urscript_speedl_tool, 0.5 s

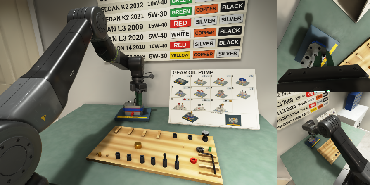R -14 315 867, 0 100 0, 46 0 -89, 15. Base. Camera 410, -1 28 96, 100 5 0

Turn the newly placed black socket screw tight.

speedl(in_tool([-0.001, 0.003, 0.000, 0.01, 0.00, 0.44]), a=5)
rq_move(255)
set_base([0.000, 0.000, 0.000])
